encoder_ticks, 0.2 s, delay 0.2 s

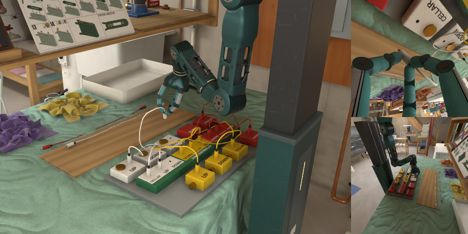R joints 15 -3 124 -14 -103 -113, 381 -46 934, 18 38 -91, -15 92 36, 12, tips 0 -23 152, 9 5 150, -9 5 150. Torso joints 771. Base. Camera -465 1075 1549, 53 -74 -42, -81 -59 2
2223,2013,3463,1893,879,768,12,0,-23,152,9,5,150,-9,5,150,771,0,0,2048

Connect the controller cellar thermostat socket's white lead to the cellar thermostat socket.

2384,2050,3282,2099,810,710,0,0,-23,152,-4,-2,142,5,-2,141,771,0,0,2048
